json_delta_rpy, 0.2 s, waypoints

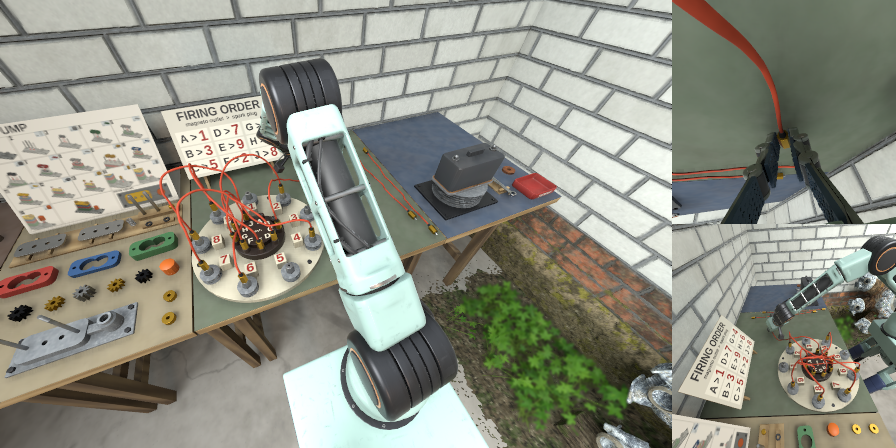R 708 -121 41, 32 -54 -78, 86 52 0, 16. Base. Camera -8 105 588, 60 -25 -76, -38 -92 0

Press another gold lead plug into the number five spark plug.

{"arm": {"position": {"x": -30.7, "y": 9.5, "z": 29.0}, "rotation": {"roll": 5.5, "pitch": 3.2, "yaw": -2.8}, "grip": 0.00}, "base": {"forward": 0.0, "left": -0.1, "turn_left": 0.0}}
